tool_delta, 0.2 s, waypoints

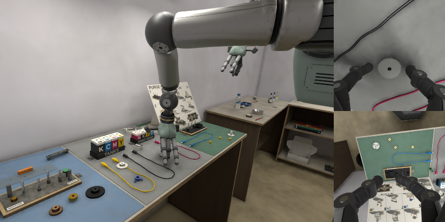R 364 54 1071, 0 100 0, -66 0 -75, 20, tips 0 -20 145, 23 103 129, 0 18 147, -23 103 129. L 20 404 793, 0 100 1, -24 -1 97, 53, tips 0 36 145, 23 -102 129, 0 -35 146, -23 -102 129. Base. Camera 427, 2 26 97, 100 -7 0

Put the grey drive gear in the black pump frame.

R500500500500500500501t500499500i500500500m500500500r500500500 L501501501500500500488t500493500i500500500m500507500r500500500
